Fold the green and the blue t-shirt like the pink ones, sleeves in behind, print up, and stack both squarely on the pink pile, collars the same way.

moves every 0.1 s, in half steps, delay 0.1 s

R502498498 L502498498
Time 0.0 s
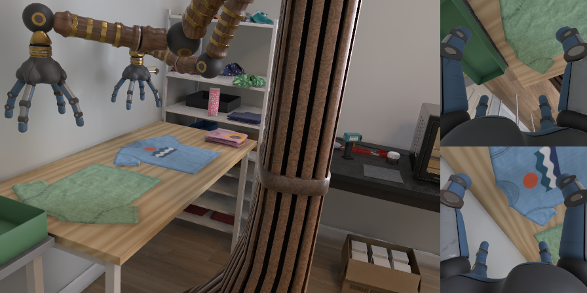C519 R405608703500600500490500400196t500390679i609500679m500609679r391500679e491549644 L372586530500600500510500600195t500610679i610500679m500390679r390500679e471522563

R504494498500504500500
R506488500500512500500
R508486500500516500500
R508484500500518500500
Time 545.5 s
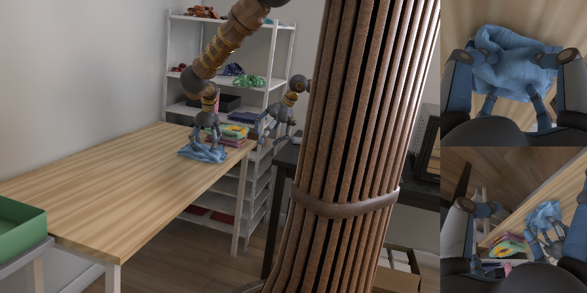C519 R563628673465593513413463533071t500455679i646500658m500545679r354500658e691563654 L492655699500600500583500555087t500554679i554500679m500446679r447500678e479559598

L498498496500520500500
L500498496500520500500
L500498496500518500500
L498498498500518500500
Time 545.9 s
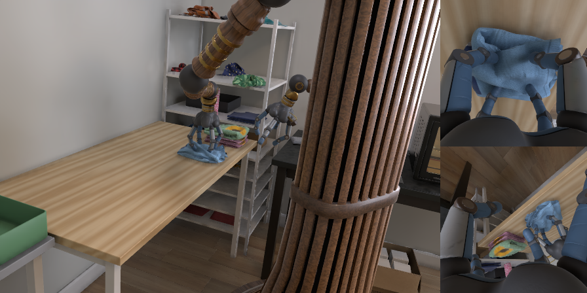C519 R563628673465593513413463533071t500455679i646500658m500545679r354500658e691563654 L492655698500600500591500542087t500554679i554500679m500446679r447500678e478558598

L498498498500516500500
L500498496500516500500
L500498496500514500500
L500498496500512500500e494492508
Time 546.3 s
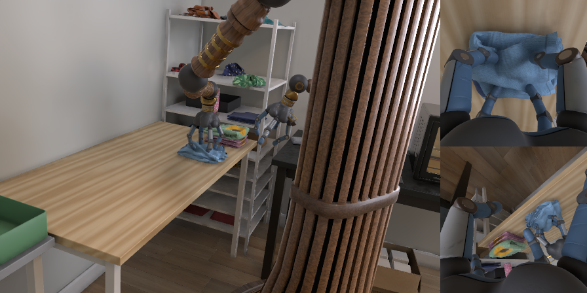C519 R563629673465593513413463533071t500455679i646500658m500545679r354500658e691563654 L492655698500600500595500531087t500554679i554499679m500446679r447500678e478557598

hold
hold
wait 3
L498498496
hold
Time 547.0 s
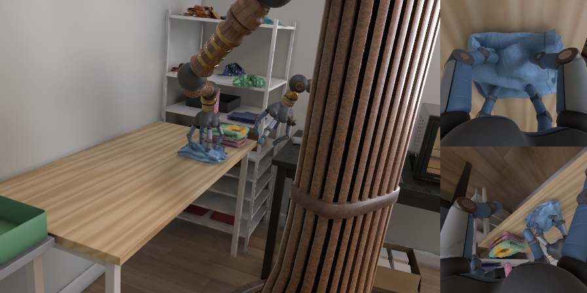C519 R563628673465593513413463533071t500455679i646500658m500545679r354500658e691564654 L492655698500600500596500527087t500554679i554499679m500446679r447500678e477557599

hold
hold
hold
L498500496500504500500
L498500494500508500500
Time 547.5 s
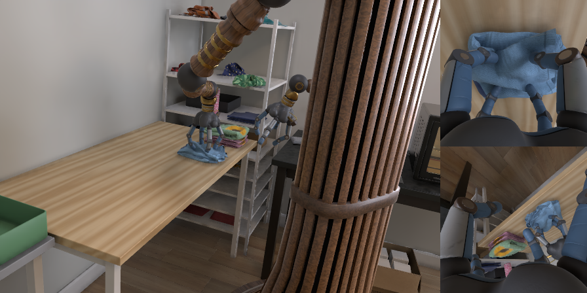C519 R563628673465593513413463533071t500455679i646500658m500545679r354500658e691564654 L492655698500600500596500526087t500554679i554499679m500446679r447500678e476557598

L498500494500508500500
L498500492500510500500
L498498492500510500500
L498498492500510500500
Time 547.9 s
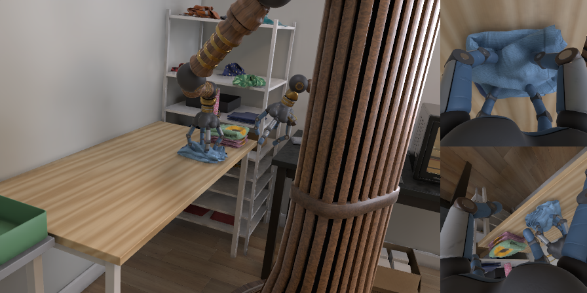C519 R563628673465593513413463533071t500455679i646500658m500545679r354500658e691564654 L491655697500600500598501519087t500554679i554499679m500446679r447500678e476557598

L498500494500510498500
L498500494502508498500
L500500496i500501500
L502504496
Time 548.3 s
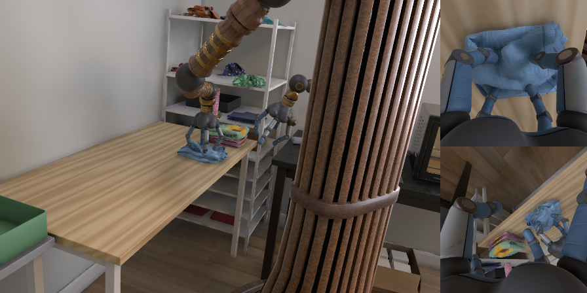C519 R563629673465593513413463533071t500455679i646500658m500545679r354500658e691564654 L491655696500600500599500513087t500554679i554499679m500446679r447500678e475557597

L500506496
L500506498
L502506498
L502506496
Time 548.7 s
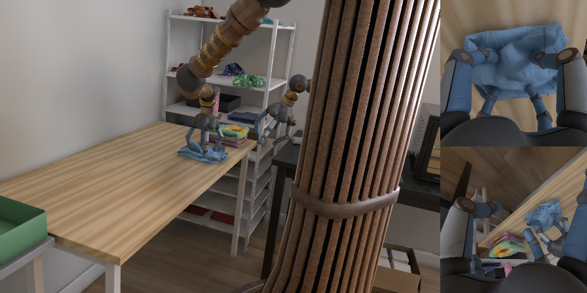C519 R563628673465593513413463533071t500455679i646500658m500545679r354500658e691564654 L491657696500600500599500513087t500554679i554500679m500446679r447500678e476557597

L506502496
L510500496500498500500r499500501
L514500496
L516500496500498500500
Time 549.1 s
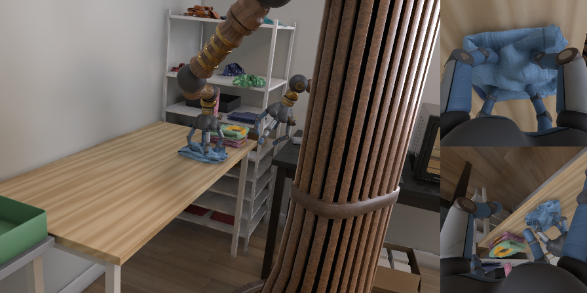C519 R563628673465593513413463533071t500455679i646500658m500545679r354500658e691564654 L493657696500600500599500514088t500554678i554500679m500446679r446500679e476558597

L516498496500496500500
L516498496500496500500e506496510
L518498498500496500500i500501501e506494512
L518500498500496500500e508498510
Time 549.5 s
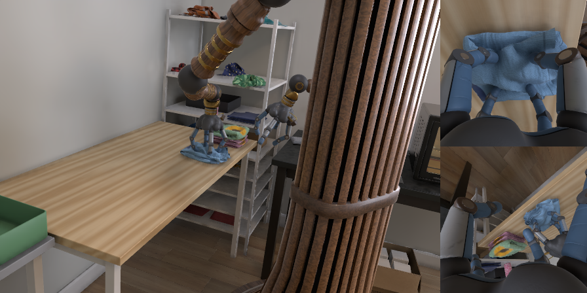C519 R563628673465593513413463533071t500455679i646500658m500545679r354500658e691563654 L496657696500600500599500517088t500554679i554500679m500446679r446500679e477558597

L520500496500496500500e508504506
L520498496500496500500
L520498496500496500500
L520500496500496500500i500501500
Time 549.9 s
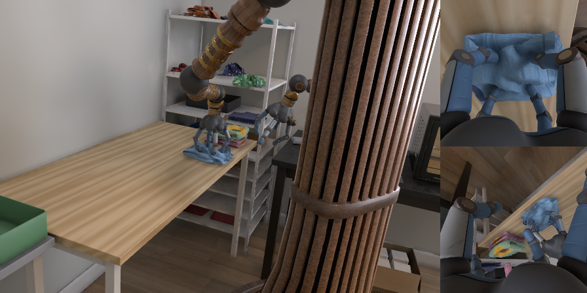C519 R563628673465593513413463533071t500455679i646500658m500545679r354500658e691563654 L501657696500600500598500520088t500554679i554500679m500446679r446500679e479559597

L520500496500496500500
L522498496500496498500
L522498496500496498500i500500499
L520500496500496500500
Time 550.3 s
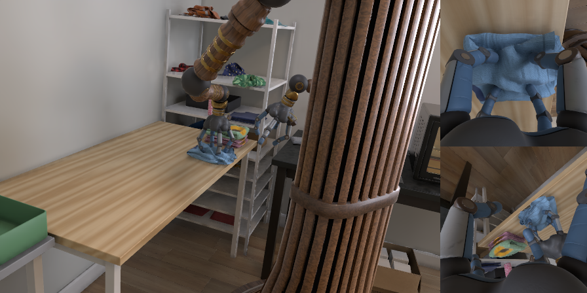C519 R563628673465593513413463533071t500455679i646500658m500545679r354500658e691563654 L506657696500600500597500523088t500554679i554500679m500446679r446500679e481560597

L520500496500494500500
L520500496
L518498496500496500500i501501500
L518498496500496500500
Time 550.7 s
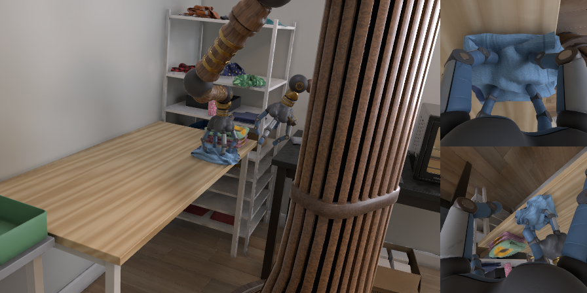C519 R563628673465593513413463533071t500455679i646500658m500545679r354500658e691563654 L510658695500600500596500526088t500554678i553500678m500446679r446500679e483561598

L518498496500496500500
L518500496500496500500
L516500496
L514500496500498500500e504496510
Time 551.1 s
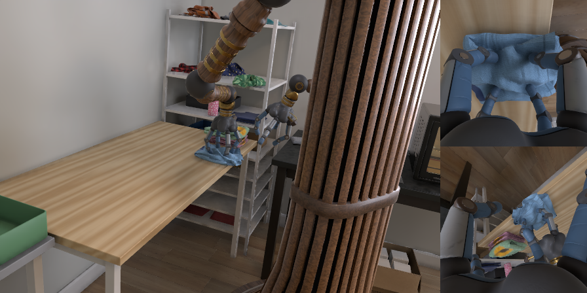C519 R563628673465593513413463533071t500455679i646500658m500545679r354500658e691563654 L514658695500600500595500530088t500554679i554500678m500446679r446500679e484562598

L514498498500496500500i500500501
L512498498
hold
L502500496
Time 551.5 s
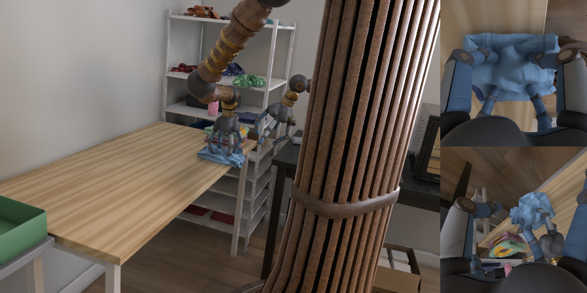C519 R563629673465593513413463533071t500455679i646500658m500545679r354500658e691563654 L517657695499600500595501532088t500554679i554500679m500446679r446500679e485562599

hold
hold
hold
Li499501500
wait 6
Li500501499
L500498498
hold
hold
L502500496
L504498496500498498500
L506498494i500500501
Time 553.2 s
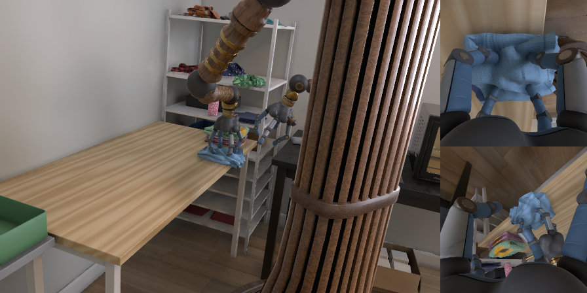C519 R563628673465593513413463533071t500455679i646500658m500545679r354500658e691563654 L517658695500600500595500532088t500554679i554500678m500446679r446500679e485562599

L506500494500498500500
L508500494
L506496496
L502490496
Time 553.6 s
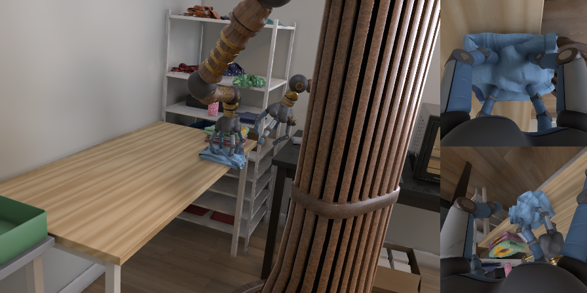C519 R563628673465593513413463533071t500455679i646500658m500545679r354500658e691563654 L519658694500600500594500533088t500554679i554500679m500446679r446500679e486563598

L500480496
L500472498
L498468498
L498466498e488490506
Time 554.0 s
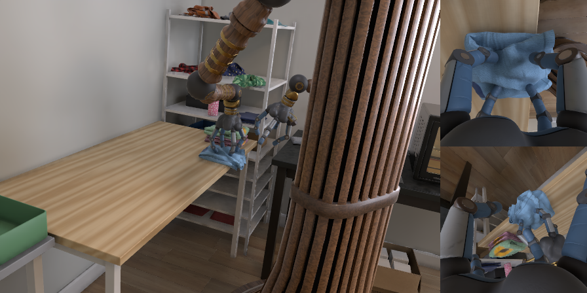C519 R563629673465593513413463533071t500455679i646500658m500545679r354500658e691563654 L519654694500600500594500533088t500554679i554500679m500446679r446500679e485563597

L498468496e488488506
L500468498e490492506
L500468498e492494506
L500470498e494492504
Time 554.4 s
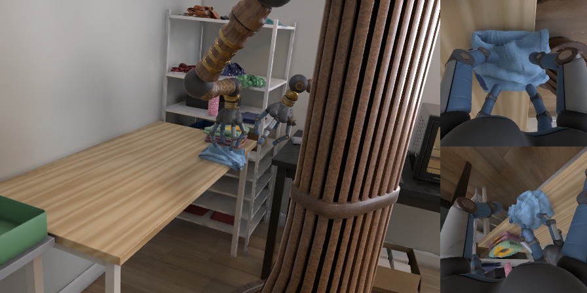C519 R563628673465593513413463533071t500455679i646500658m500545679r354500658e691563654 L519648694500600500594500533088t500554679i554500679m500446679r446500679e482561597

L498476496t500503500i503500500m500497500r497500500e494492504
L496482492500506502500t500509500i509500500m500491500r492500500
L494488490502514504500t500514500i514500500m500486500r486500500
L494490488502518504500t500517500i517500500m500483500r483500500
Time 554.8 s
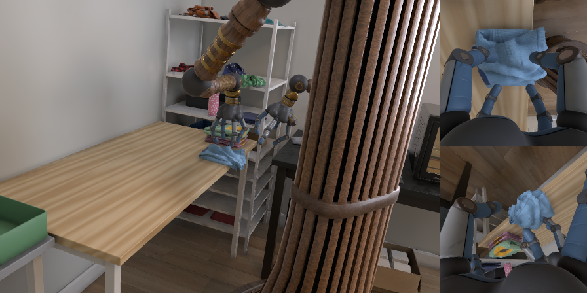C519 R563629673465593513413463533071t500455679i646500658m500545679r354500658e691563654 L519642694499600500595501531093t500557679i556500679m500444679r443500679e481560597

L494490484502520504500t500518500i518500500m500482500r481500500
L492488484502520506500t500518500i519500499m500481500r481500499
L492488484502522506500t500518500i519500499m500481500r481500499
L492488484502522504500t500517500i519500499m500481499r481500499
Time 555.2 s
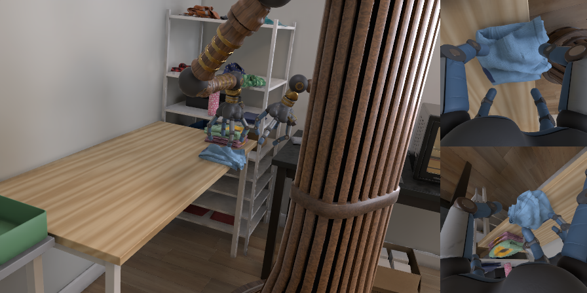C519 R563628673465593513413463533071t500455679i646500658m500545679r354500658e691563654 L517640691496600502599504517135t500578679i577500679m500423679r423500679e478560594

Rt500498500m500502500 L492488484502522506500t500515501i519500500m500481500r481500500e480488496
R498502498t500492500m500508500e498496510 L492488484502524506500t500518500i519500500m500481500r482500500
R496506500502500502500t500487500m500513500e500490520 L490488482502526506500t500513501i515500500m500484500r485500500
R494506502502500504500t500488500m500513500e504486522 L490488480502526506500t500508500i509500500m500491500
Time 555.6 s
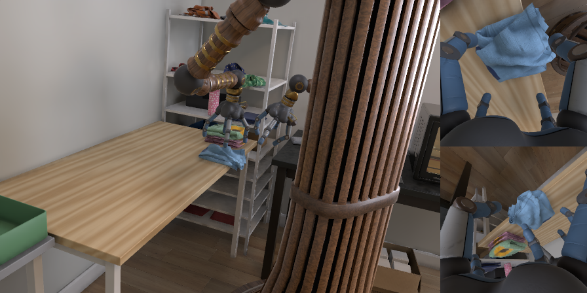C519 R563629673465593513413463533072t500454679i646500658m500546679r354500658e691563655 L516637689492600505600508501175t500597679i598500679m500402679r402500679e473558592

R496506502502500504500t500492500e504486520 L490486482502526506500t500504500
R494508500502500506500e502492510 L492486482502526506500t500504499
R494508500 L492488480502526506500t500502499
R494508502502500504500 L490488480502528506500
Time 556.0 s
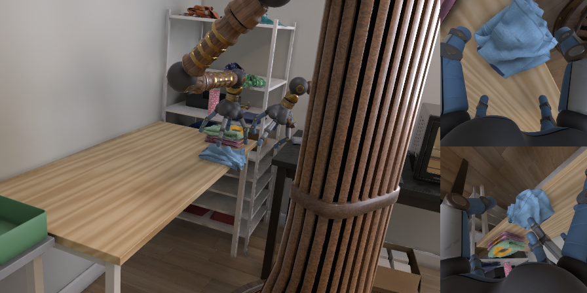C519 R561631674462591514415459532100t500441679i646500658m500559679r354500658e692560658 L513634685489599509597513478195t500610679i610500679m500390679r390500679e468556589

R494508502502500506500 L488486480502528508500t500499500
R494510500502500506500 L490488478504528508500
R494510502502500506500 L492488478504530506500e468478488
R494510502504500504500 L490488476502530506500e468474490
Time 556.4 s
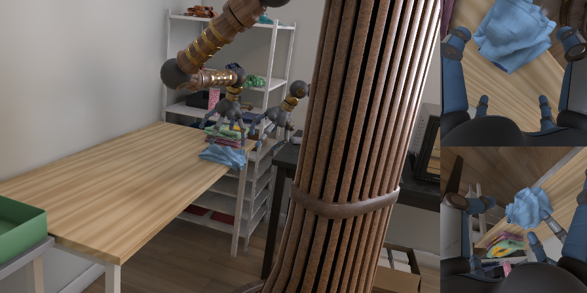C519 R560633675459590515416456532100t500440679i646500658m500560679r354500658e693561657 L511632681486598514590519461195t500610679i610500679m500390679r390500679e462553585

R494510502504500504500 L490490476502530508500e470476488
R492510502502500506500 L490490476502530508500e472476486
R492510502502500506500 L492490476502530506500e470474486
R492510502502500506500e500500502 L492492476504530506500e470474486
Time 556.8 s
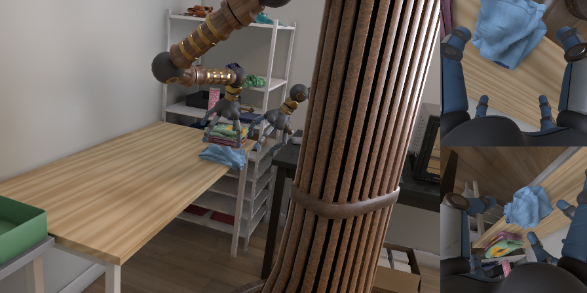C519 R559635676456588517418453531100t500440679i646500658m500560679r354500658e693561655 L509630677484597520577525441195t500610679i610500679m500390679r390500679e455547582

R494512502502500506500e500494512 L492492476504532508500
R494512502502500506500e500490516 L492494474502532508500
R492512502504500506500e500492514 L492494474502532508500
R494512504504500506500 L492496474504532508500
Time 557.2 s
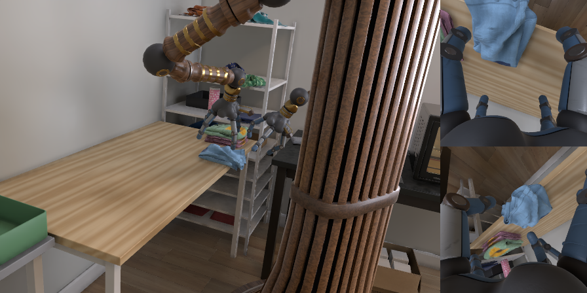C519 R557638677451585518420448530100t500440679i646500658m500560679r354500658e693560657 L508628671484595527556531423195t500610679i610500679m500390679r390500679e448541578

R494512502502500506500 L494496472504532508500
R492512502502500508500 L496496472502532506500
R492512502504500508500 L492498472502532506500
R494514502504500506500 L494500472504532508500e474464490
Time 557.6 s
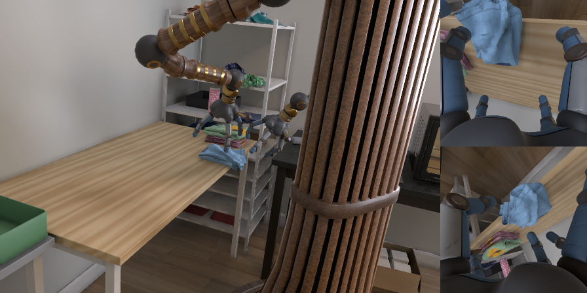C519 R555641678447583520423444529100t500440679i646500658m500560679r354500658e693560656 L506627666486593533533536413195t500610679i610500679m500390679r390500679e442534575

R494512502502500506500 L496500472504532508500
R494512502502500506500 L494502472502530508500
R492512502502500506500 L494502470502530508500
R492512502502500508500 L496502470504532506500
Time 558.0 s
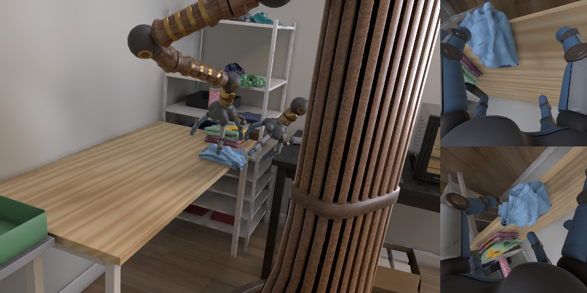C519 R553644679444580521425440528100t500440679i646500658m500560679r354500658e693562654 L505628661489592538511540409195t500610679i610500679m500390679r390500679e437527572

R494514502504500508500 L496502472504532506500
R494514500504500506500e496504496 L496504472502530508500e484462500
R494512500502500506500e494500506 L496504472502530508500e486462504
R496512502502500506500e494498510 L498506472502530506500e486466498
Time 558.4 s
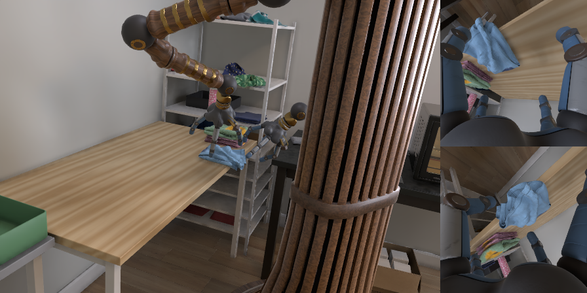C519 R551647680439576523429435527100t500440679i646500658m500560679r354500658e693563652 L504629655494590543484542411195t500610679i610500679m500390679r390500679e433519569

R496512502502500506500e496500506 L498506472502530506500e488468496
R494512502502500506500e494504498 L496504472504530508500e488468498
R494512500504500506500e494508492 L498506472504528506500
R496512500504500506500e494510490 L498506472502528506500
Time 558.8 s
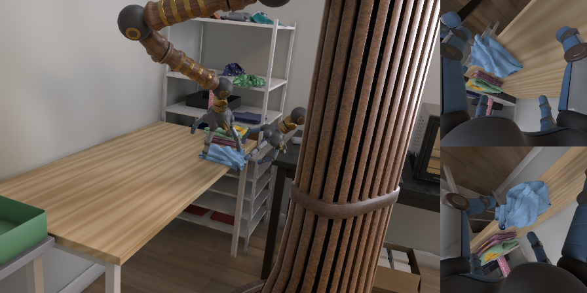C519 R549650681436573524432431526100t500440679i646500658m500560679r354500658e692563652 L504630649499589546461542418195t500610679i610500679m500390679r390500679e430512568

R496510500502500506500e494510488 L498506474502528506500
R494510502502500506500 L500506476502528506500
R496512502502500506500 L500506474502526506500
R496510500502500506500 L498506474502526506500
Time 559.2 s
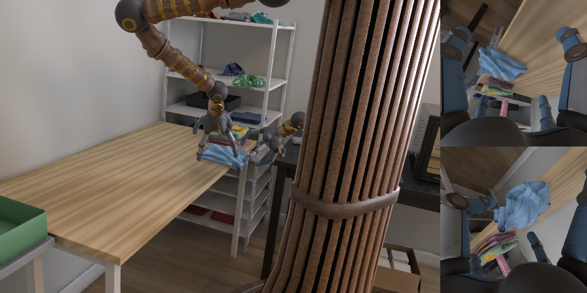C519 R548653681433569525435428524100t500440679i646500658m500560679r354500658e691565649 L503632643505588548442542430195t500610679i610500679m500390679r390500679e428507568

R496510500502500504500 L498506476504524506500e494500474
R496510500502500504500 L498506478504524506500e495516450
R496508498502500506500e492504498 L500506478502524506500e497518446
R496508500502500506500e492502502 L498506478502522506500e499516450
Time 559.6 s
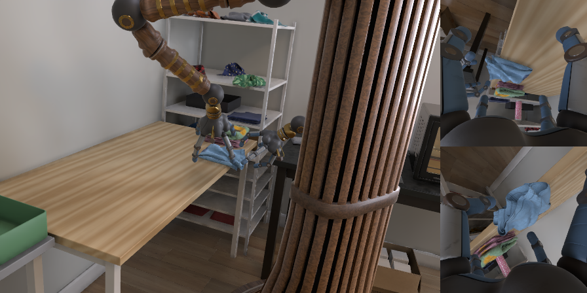C519 R547655682430566526438425523100t500440679i646500658m500560679r354500658e690567647 L503633638510587549428540444195t500610679i610500679m500390679r390500679e427507562

R496510500502500504500e492504502 L500506480502520504500e499514454
R498510500502500504500e494506498 L500504480502520504500e499512458
R498508500502500504500 L500504482502520504500e500512460
R498506500502500504500 L500504482502518504500e502512464
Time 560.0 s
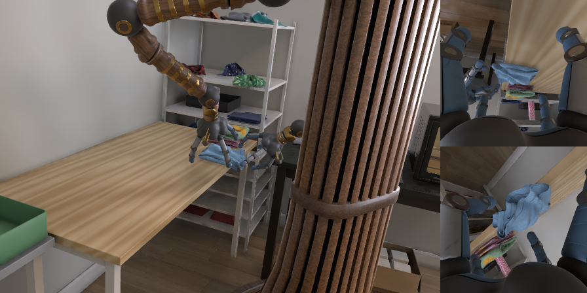C519 R546658682428563527441423522100t500440679i646500658m500560679r354500658e689568646 L503635634515587548418537457195t500610679i610500679m500390679r390500679e427510551

R498506500 L500504484502516504500e502510468
L500502490
R500498500500500502500 L500500496500502502500
hold
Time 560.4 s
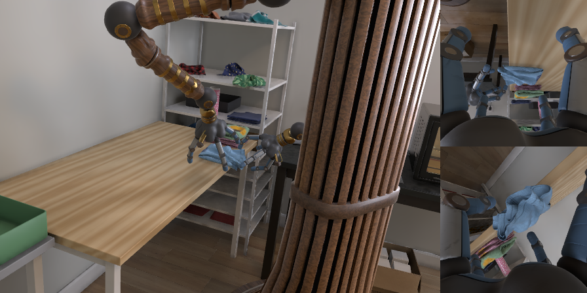C519 R545659682426562527442422521100t500440679i646500658m500560679r354500658e688569645 L503636631518586547413536467195t500610679i610500679m500390679r390500679e427512544

L502500500500500500500
hold
L502498498
hold
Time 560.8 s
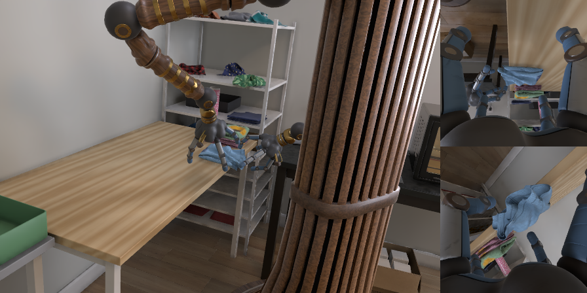C519 R545659682426561527442421522100t500440679i646500658m500560679r354500658e688569644 L503636631518587547412535468195t500610679i610500679m500390679r390500679e427512544

hold
R500500498
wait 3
R498502500t500497500m500502500
R494506500502500502500t500498500
R492508502t500495500m500505500
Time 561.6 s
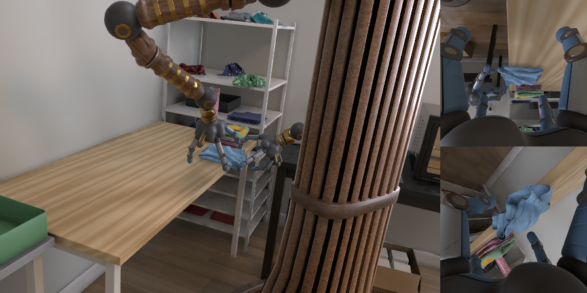C519 R544659682426561527442421522101t500440679i646500658m500560679r354500658e688570644 L503636631518587547412535467195t500610679i610500679m500390679r390500679e427512544

R492508502500502502500t500498500m500502500
R490504502500500504500t500495500m500505500
R490504502502500504500t500498500m500502500
R490504504t500496500m500505500
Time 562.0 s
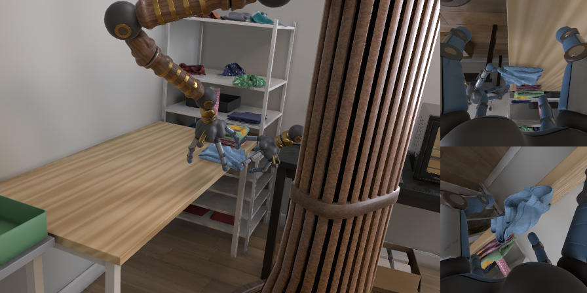C519 R542661683425560528444420521108t500436679i646500658m500564679r354500658e686572643 L503636631518587547412535467195t500610679i610500679m500390679r390500679e427512544

R488502502502500502500t500498500m500502500
R488502502502500504500t500496500m500504500
R490502504t500498500
R490500504500500504500t500497500m500504500
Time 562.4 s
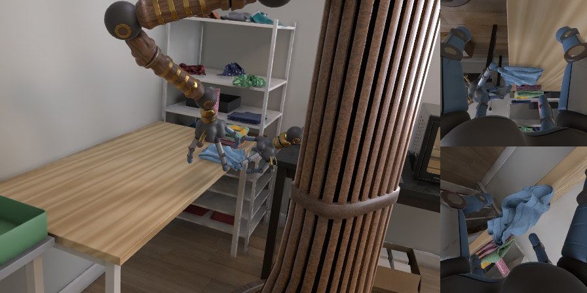C519 R539662684423558529446418520116t500432679i646500658m500567679r354500658e683574641 L503636631518587547412535467195t500610679i610500679m500390679r390500679e427512544

R488498504502500504500
R486496506502500504500t500498500
R484496506502500504500
R484496506502500504500
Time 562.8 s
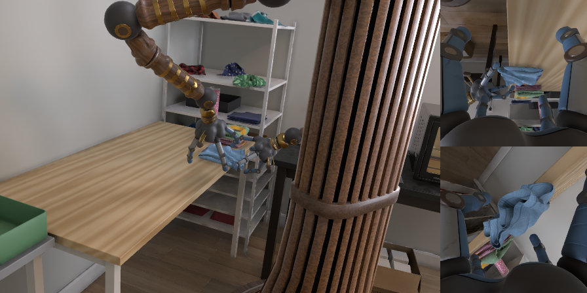C519 R536662685422555529448417520122t500429679i646500658m500571679r354500658e680575640 L503636631518587547412535467195t500610679i610500679m500390679r390500679e427512544

R482494506502500504500t500499500m500501500
R480494506502500504500
R482496506502500506500
R486496504
